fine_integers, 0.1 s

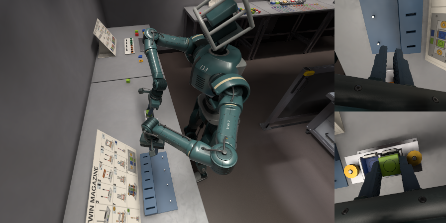R 416 34 184, 36 -1 -93, -1 -100 0, 29. L 422 302 172, 0 2 -100, 94 -34 -1, 12. Base. Camera 423 713 919, -12 -66 -74, -98 19 -1
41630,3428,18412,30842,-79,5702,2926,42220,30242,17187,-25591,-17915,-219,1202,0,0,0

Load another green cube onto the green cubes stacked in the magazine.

41629,3427,17912,30848,-77,5706,2336,42242,30248,17158,-25591,-17914,-219,1202,9,9,2
